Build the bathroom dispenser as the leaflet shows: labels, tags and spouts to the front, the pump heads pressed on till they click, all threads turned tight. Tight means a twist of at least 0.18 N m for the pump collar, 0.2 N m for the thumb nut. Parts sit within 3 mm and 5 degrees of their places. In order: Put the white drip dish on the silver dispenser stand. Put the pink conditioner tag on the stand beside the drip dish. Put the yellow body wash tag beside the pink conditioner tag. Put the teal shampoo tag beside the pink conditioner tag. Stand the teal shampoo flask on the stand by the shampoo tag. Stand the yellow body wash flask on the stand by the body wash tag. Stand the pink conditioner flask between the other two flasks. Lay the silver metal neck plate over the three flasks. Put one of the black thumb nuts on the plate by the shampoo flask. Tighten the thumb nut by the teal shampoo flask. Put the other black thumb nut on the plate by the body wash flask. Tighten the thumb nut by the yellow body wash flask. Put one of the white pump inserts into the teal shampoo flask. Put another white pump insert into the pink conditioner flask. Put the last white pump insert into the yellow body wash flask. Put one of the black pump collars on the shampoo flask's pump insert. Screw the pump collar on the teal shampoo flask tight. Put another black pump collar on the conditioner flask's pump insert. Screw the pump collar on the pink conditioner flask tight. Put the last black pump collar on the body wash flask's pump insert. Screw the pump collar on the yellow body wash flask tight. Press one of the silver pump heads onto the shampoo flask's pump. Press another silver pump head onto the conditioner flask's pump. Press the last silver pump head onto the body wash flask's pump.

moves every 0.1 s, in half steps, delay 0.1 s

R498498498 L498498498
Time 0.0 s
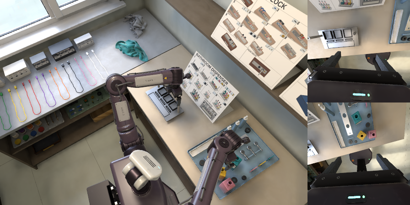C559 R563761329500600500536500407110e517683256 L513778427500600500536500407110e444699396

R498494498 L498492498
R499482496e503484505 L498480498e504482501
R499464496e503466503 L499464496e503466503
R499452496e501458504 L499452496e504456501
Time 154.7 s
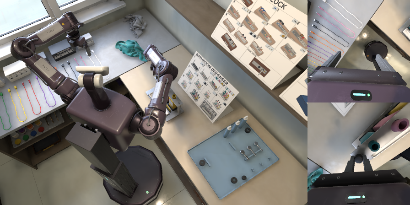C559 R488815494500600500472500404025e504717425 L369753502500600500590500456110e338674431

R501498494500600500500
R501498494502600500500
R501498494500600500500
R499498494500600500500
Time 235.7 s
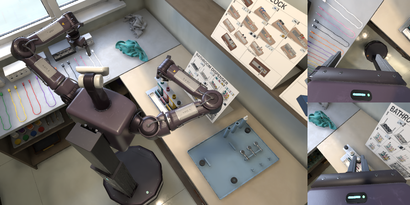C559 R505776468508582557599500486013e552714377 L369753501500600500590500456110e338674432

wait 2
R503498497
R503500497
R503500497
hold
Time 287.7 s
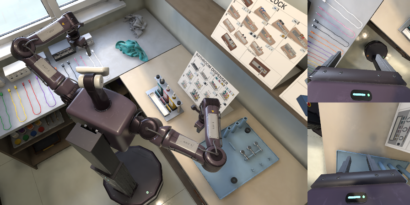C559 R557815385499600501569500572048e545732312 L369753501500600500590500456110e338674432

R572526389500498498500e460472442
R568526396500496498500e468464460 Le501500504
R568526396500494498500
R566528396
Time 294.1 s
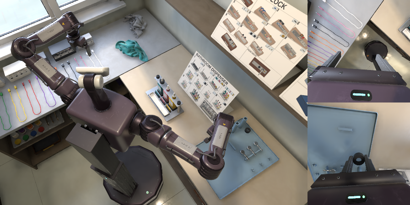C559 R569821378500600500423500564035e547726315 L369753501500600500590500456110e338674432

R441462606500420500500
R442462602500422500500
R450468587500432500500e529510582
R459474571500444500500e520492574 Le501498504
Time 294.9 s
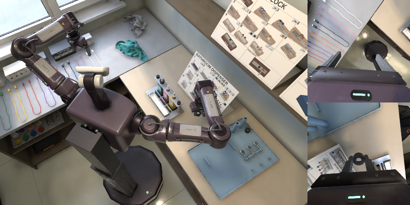C559 R548807419500600500407500463035e557724351 L369753501500600500590500456110e338674432

R428468601502416500500e482428617
R421470595502416500500e466420613
R417472588500418500500e452428612
R412474583500418500500e445452609
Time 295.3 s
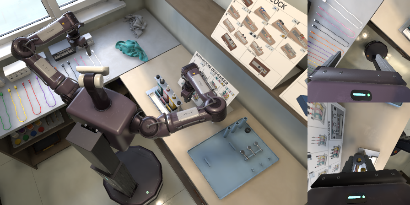C559 R532800442500600500449500414035e551707377 L369753501500600500590500456110e337674432

R408478582502418500500e443470598
R411482576502422500500
R417484567500430502500
R438496550500448502500
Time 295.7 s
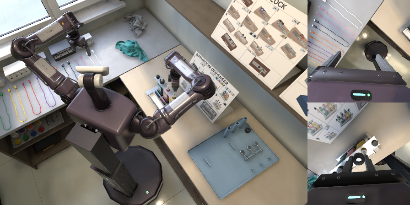C559 R512796460500600500507500400035e538702397 L369753501500600500590500456110e337674432

R463514529502468500500
R485522511502484500500
R498520500
R503512497
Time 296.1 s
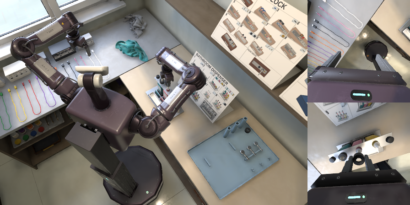C559 R505799467500600500529500404035e534703403 L369753501500600500590500456110e337674432

R501508496
hold
hold
hold
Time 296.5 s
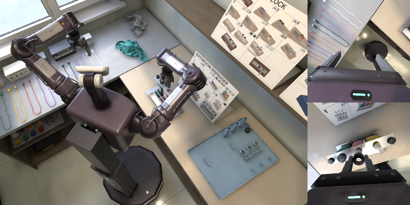C559 R505801466500600500529500404035e534704403 L369753501500600500590500456110e337674432

hold
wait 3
R503500497
R505500495
hold
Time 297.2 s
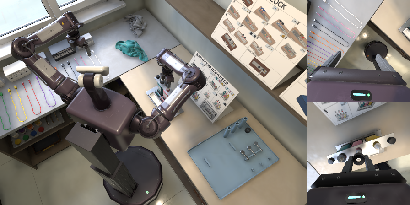C559 R505801466500600500529500404035e534704403 L369753501500600500590500456110e337674432

R501498496
hold
hold
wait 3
R500514498
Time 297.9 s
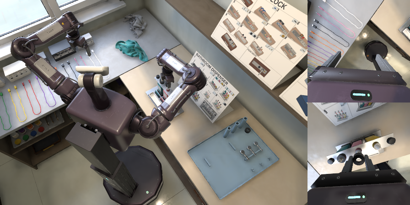C559 R505801466500600500529500404035e534704403 L369753501500600500590500456110e337674432

R500530498
R500530498
R500524498
R501516496
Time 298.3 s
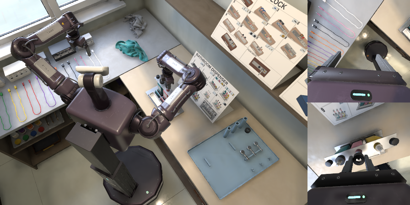C559 R505806466500600500529500404035e534707404 L369753501500600500590500456110e337674432

R501508496
hold
hold
hold
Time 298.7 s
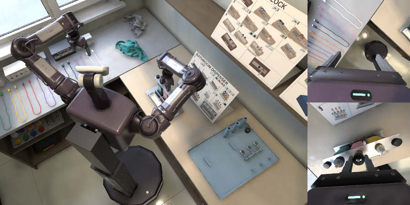C559 R505808466500600500529500404035e534708404 L369753501500600500590500456110e337674432

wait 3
R502498498
R502500498
R502504498
R501508496
R501506496
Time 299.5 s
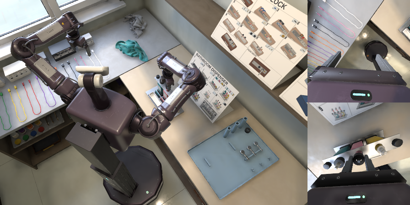C559 R506809466500600500529500404035e534708405 L369753501500600500590500456110e337674432

R500504498
hold
hold
hold
R499498496
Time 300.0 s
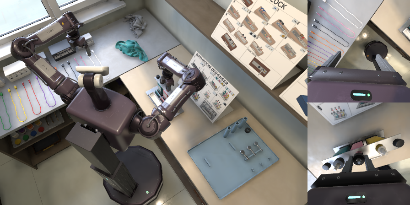C559 R506810467500600500529500404035e534709405 L369753501500600500590500456110e337674432

R499500496
R501502496
R501506496
R501506496
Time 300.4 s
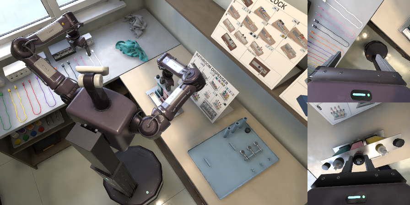C559 R505811466500600500529500404035e534709405 L369753501500600500590500456110e337674432

hold
R500500498
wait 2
R501502496
R501504496
